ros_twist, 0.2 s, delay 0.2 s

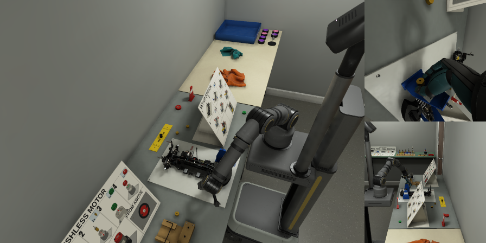R 306 341 49, -32 -58 -75, 92 0 -39, 16, tips 13 20 105, 13 59 105, 5 37 62. Base. Camera 133 944 1066, 32 -66 -68, -92 -39 -6

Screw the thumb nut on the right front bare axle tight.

twist: {linear: {x: 0.003, y: 0.001, z: -0.004}, angular: {x: -0.02, y: 0.71, z: -0.02}}
gripper: {position: 0.005}
thumb: {thumb_x: 0.001, thumb_y: 0.010, thumb_z: -0.005}
index: {index_x: 0.000, index_y: -0.015, index_z: -0.005}
middle: {middle_x: 0.000, middle_y: 0.000, middle_z: 0.000}
cmd_vel: {linear: {x: 0.000, y: 0.000}, angular: {z: 0.00}}
